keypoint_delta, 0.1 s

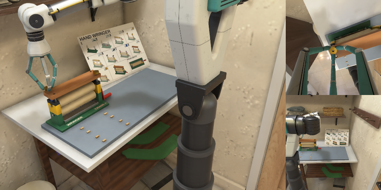R -403 504 973, 0 100 0, 100 -1 2, 22, tips 0 -18 198, 14 9 198, -15 8 198. Base. Camera 706, -1 49 87, 100 3 0

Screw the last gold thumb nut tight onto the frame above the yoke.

R500500499516499504484500498t500515495i481488493m519490493 B500500500
